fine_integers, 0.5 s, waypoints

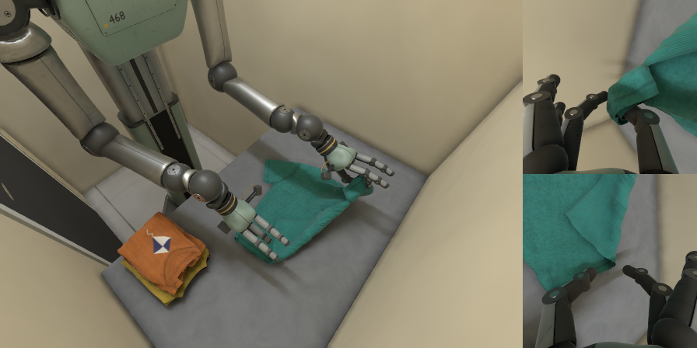R 572 -88 99, 55 20 -81, 83 -9 55, 38, tips 0 -29 145, 23 102 129, 0 27 146, -23 102 129. L 707 214 162, 85 12 -52, -51 -8 -85, 0, tips 0 8 146, 23 -78 145, 0 -9 149, -23 -78 145. Base. Camera 757 -273 785, -39 41 -82, 74 67 -2
57203,-8823,9881,19897,19253,8238,3806,0,-2881,14480,2303,10225,12926,0,2695,14645,-2303,10218,12923,70747,21379,16152,-16916,14613,-8256,0,0,828,14612,2303,-7795,14515,0,-869,14869,-2303,-7770,14493,0,0,0

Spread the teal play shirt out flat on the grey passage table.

55709,-6344,11653,24040,16676,8074,3852,0,-2903,14478,2303,10254,12900,0,2739,14670,-2303,10193,12943,70772,21373,16136,-16918,14618,-8254,0,0,-992,13673,2303,-7787,14522,0,2022,13296,-2303,-7778,14486,24,0,0
